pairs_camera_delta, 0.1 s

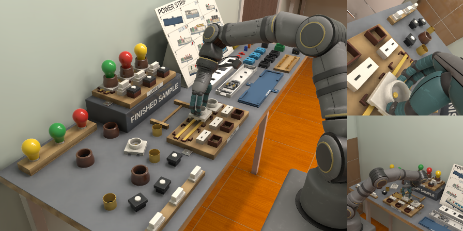R 80 -20 985, 0 83 55, -53 47 -71, 30, tips 13 16 105, 20 59 105, 5 59 106. Base. Camera 578, 0 -84 -54

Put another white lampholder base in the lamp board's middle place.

position x=-1 y=+1 z=-1 rotation rx=+0.0 ry=+1.4 rz=+1.5 grip=-15 thumb thumb_x=+2 thumb_y=+22 thumb_z=-5 index index_x=-1 index_y=-10 index_z=-3 middle middle_x=+0 middle_y=-12 middle_z=-4 | base forward=+0 left=+0 turn_left=+0.0
